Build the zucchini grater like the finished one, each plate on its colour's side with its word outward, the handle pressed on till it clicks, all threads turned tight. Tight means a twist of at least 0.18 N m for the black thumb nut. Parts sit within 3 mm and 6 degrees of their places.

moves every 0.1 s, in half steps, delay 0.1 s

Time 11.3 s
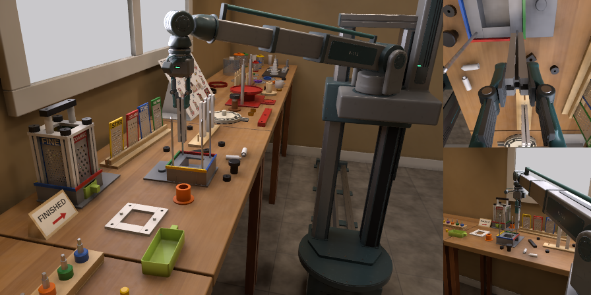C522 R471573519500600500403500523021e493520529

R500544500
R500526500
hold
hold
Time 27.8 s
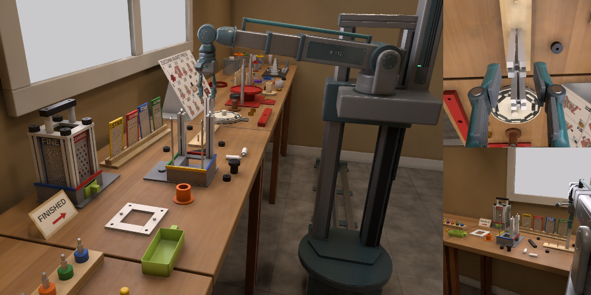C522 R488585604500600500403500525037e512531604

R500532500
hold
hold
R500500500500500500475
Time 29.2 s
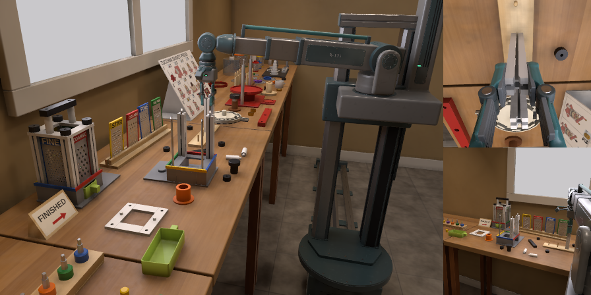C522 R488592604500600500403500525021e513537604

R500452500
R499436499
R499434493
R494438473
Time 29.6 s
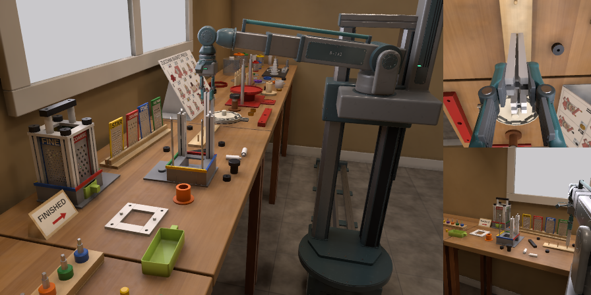C522 R488584604500600500403500525021e512532604

R489438450
R482430419
R477422393
R473416377500498500500
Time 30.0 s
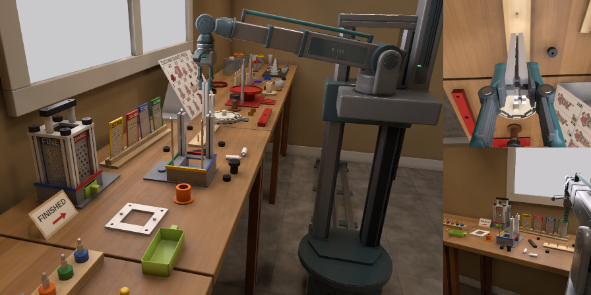C522 R486573595500600500403500525021e511522598

R472414370
R471414366
R470418364
R470420362
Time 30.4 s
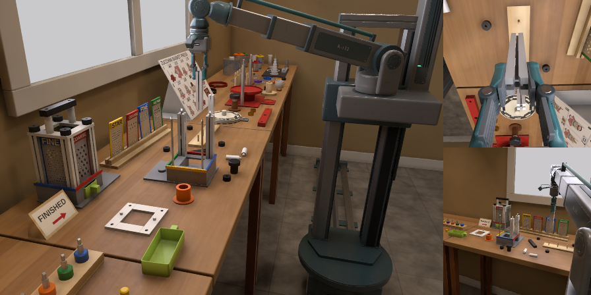C522 R481558573500600501403500524021e506510579

R470422362
R471424360
R470430359500498500500
R469438354
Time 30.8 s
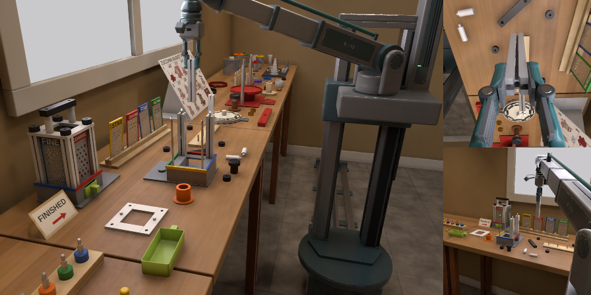C522 R476545549500600501403500524021e500498559

R469448352
R467464347
R469478346
R472494352
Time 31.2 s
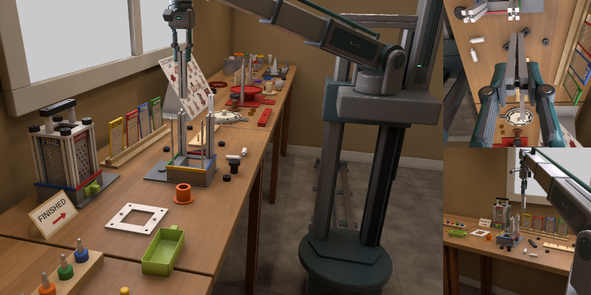C522 R471537524500600501403500523021e494489536

R474506363497498500500
R477514387
R482520413
R489526447
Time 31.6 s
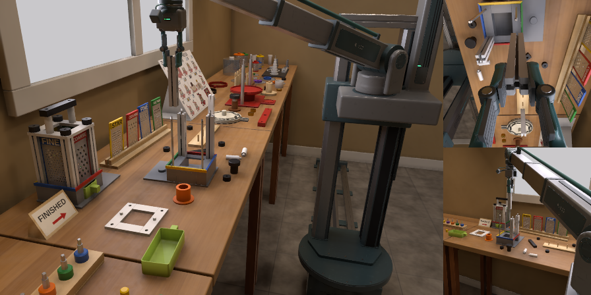C522 R467538502500600500403500523021e488488515

R497528473
R500522492
hold
hold
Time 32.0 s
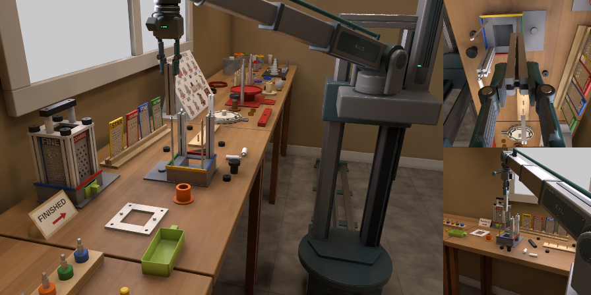C522 R466542497500600500403500522021e487492509

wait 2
R499502501
R499506501
R499510501
R500512500
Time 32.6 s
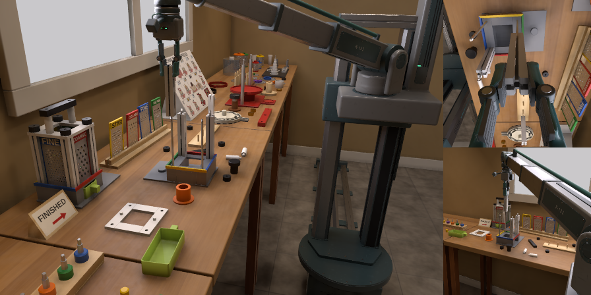C522 R466543497500600500403500522021e487493509

R501510501
R501510501
R500510500
R500512500
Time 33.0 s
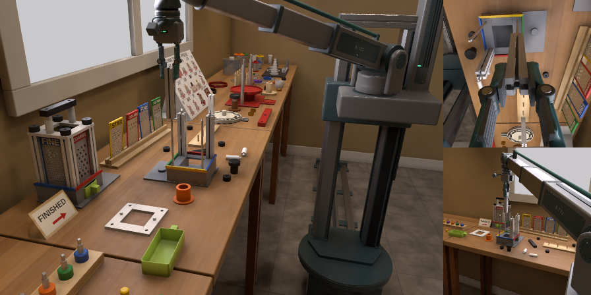C522 R466545497500600500403500522021e487494509

R500510500
hold
hold
hold
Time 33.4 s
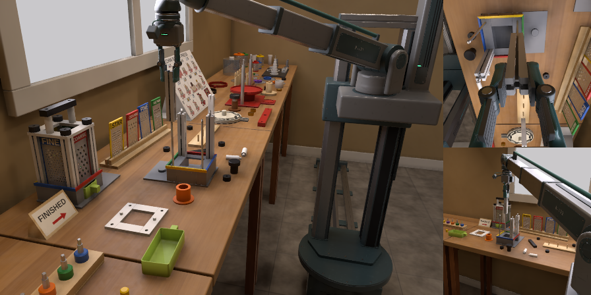C522 R466546497500600500403500522021e487496509

R500526500
R500554500
R500588500
R499604499
R500612500
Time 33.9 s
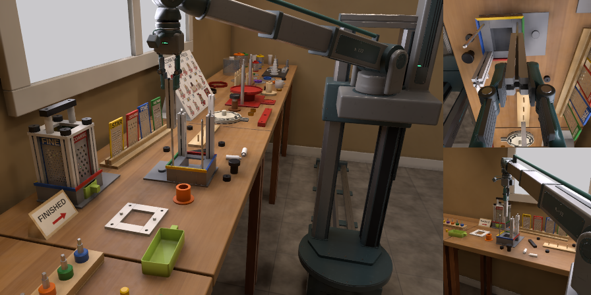C522 R466554497500600500403500522021e487503509

R500614500
R500604500
R500588500
R500566500
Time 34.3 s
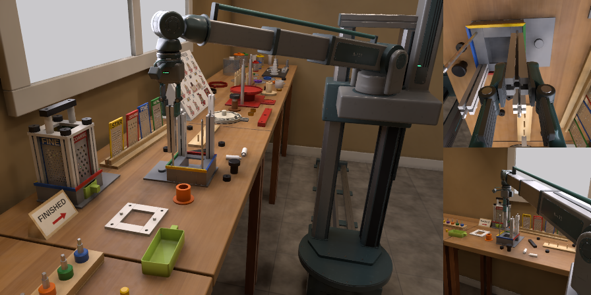C522 R466573497500600500403500522021e487519509

R500546500
R500524500
R500510500
hold
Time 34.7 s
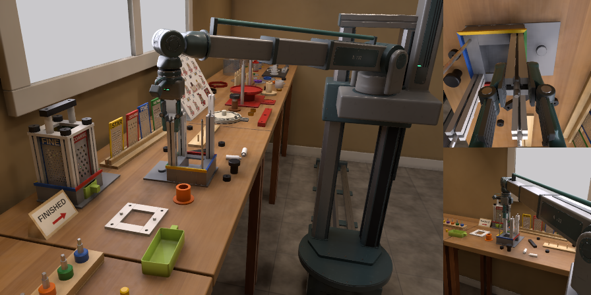C522 R466582497500600500403500522021e488528509

hold
R500502500500500500513
hold
hold
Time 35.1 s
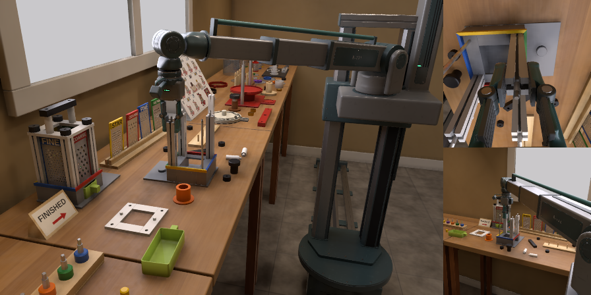C522 R466582497500600500403500522026e488528509

hold
R500486500
R500464500
R500444500
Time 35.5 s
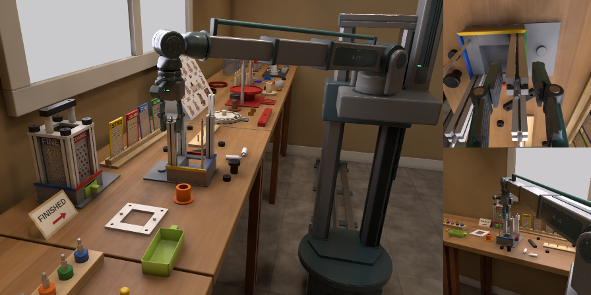C522 R466582497500600500403500522034e488528509

R500432500
R502438511500500500503
R507454531
R515466563
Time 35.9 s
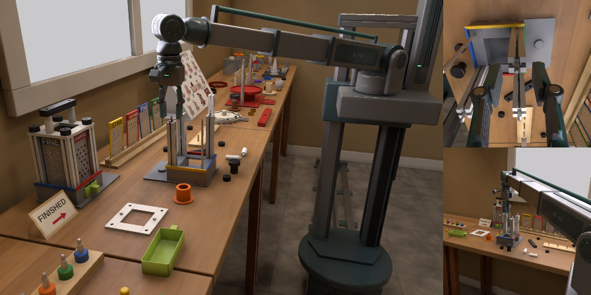C522 R466571498500600500403500522034e488519509

R523474596
R528476621
R532478640
R534484648500502500500
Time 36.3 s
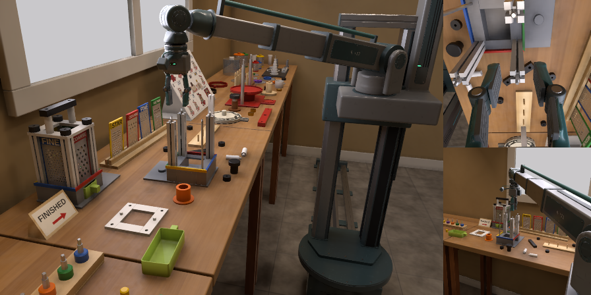C522 R470566514500600500403500522037e491514522

R534492651
R534500651
R533508650
R533514650
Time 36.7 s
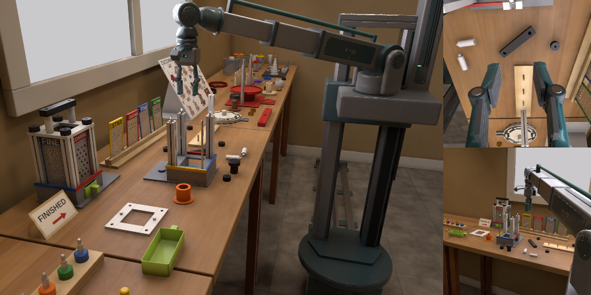C522 R475565539500600499403500523037e497513545

R533518650
R533520653503502500500
R533520653
R531522651
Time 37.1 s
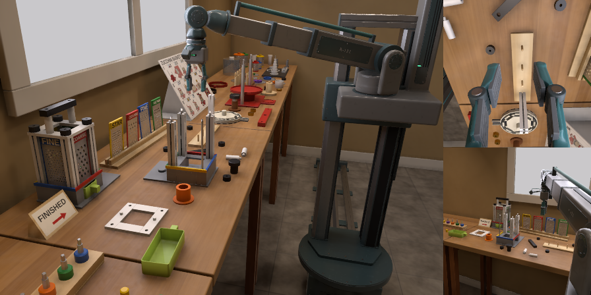C522 R480568565500600500403500524037e504516568

R533524650
R531528648
R531530648500502500500
R532532643
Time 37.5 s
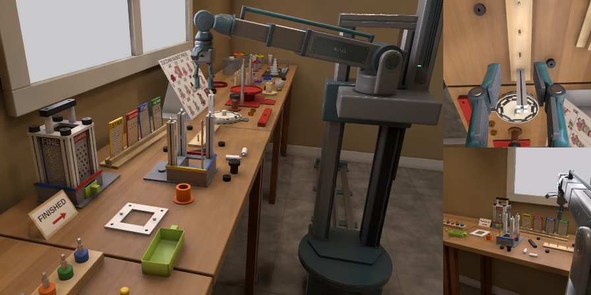C522 R485572591500600500403500524037e510519590

R528530633
R524528614
R519524591
R515526566
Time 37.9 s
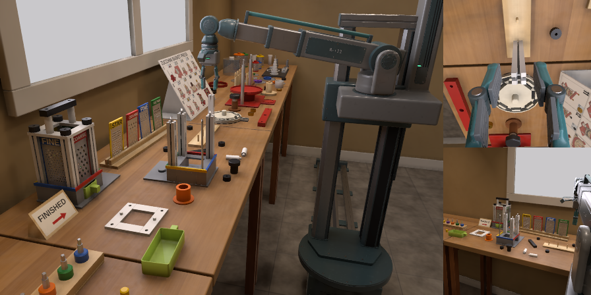C522 R490577612500600499403500525037e514524609

R509530536
R504528516
R500518503
hold
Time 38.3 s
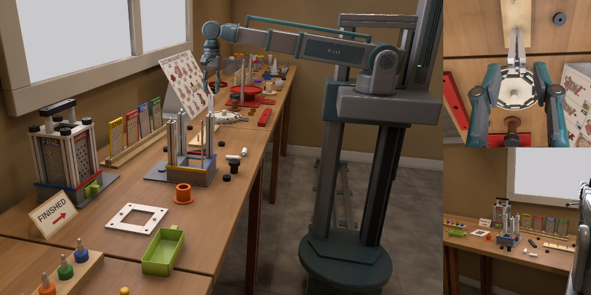C522 R491582619500600500403500525037e516528616

hold
hold
R500522500
R500542500
R500554500
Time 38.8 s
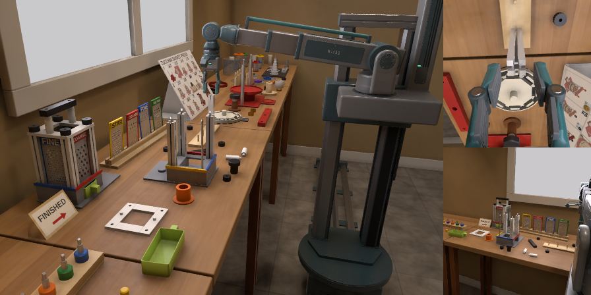C522 R491584619500600500403500525037e516529616

R500548500
R500532500
hold
hold
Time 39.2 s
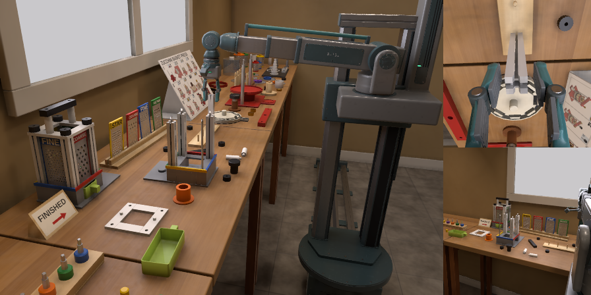C522 R491592619500600500403500525037e516536616

R500500500500500500475
hold
hold
hold
hold
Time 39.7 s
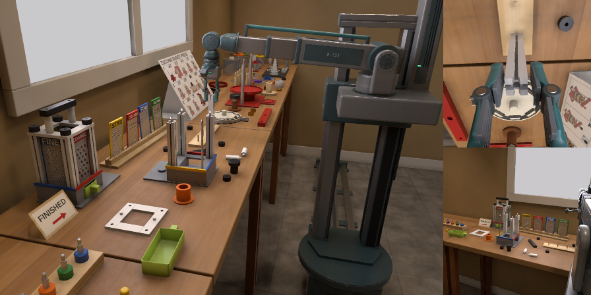C522 R491592619500600500403500525024e516537616

hold
hold
hold
hold
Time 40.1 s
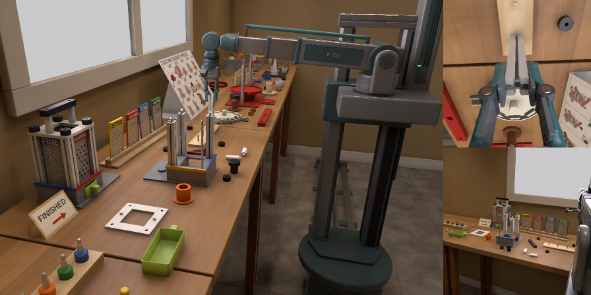C522 R491592619500600500403500525021e516537616

hold
R500476500
R500452500
R500434497
R500434492
R497440470
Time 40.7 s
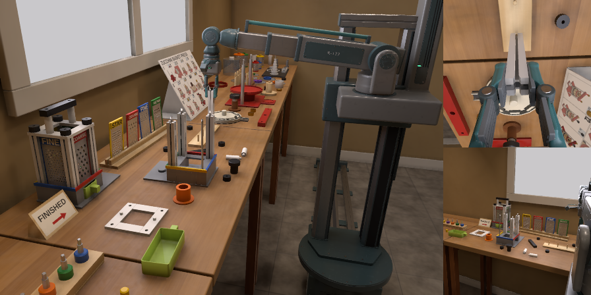C522 R491586619500600500403500525021e516532616

R495444445
R489440409
R487436383
R485430364
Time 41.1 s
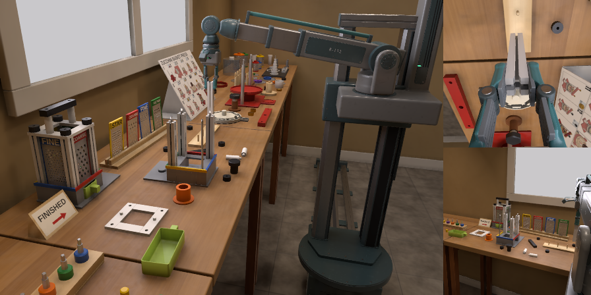C522 R491576611500600500403500525021e515523610

R487430357
R486430355
R484432354500498500500
R486434352
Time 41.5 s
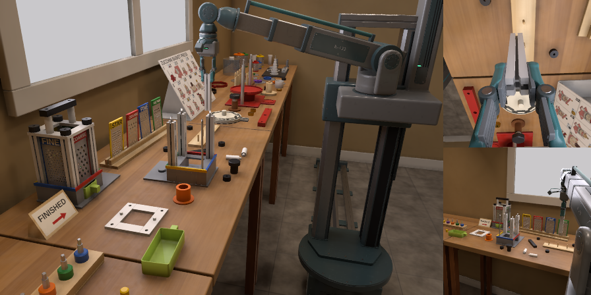C522 R488564588500600500403500525021e513513590

R486436349
R487438351499498499500
R487438351
R486440349
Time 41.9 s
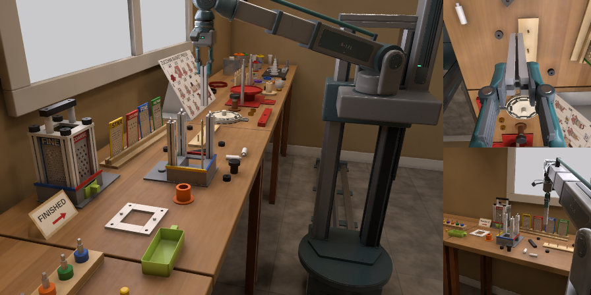C522 R486553562500600501403500524021e510503568

R487442348
R493450345499498501500
R497458344
R503468342
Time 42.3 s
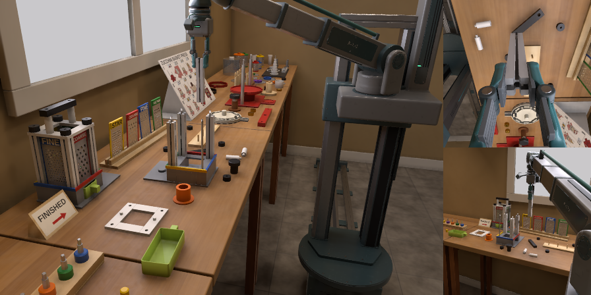C522 R484543537500600501403500523021e506494545

R509478342
R513490349
R515498360
R514502383
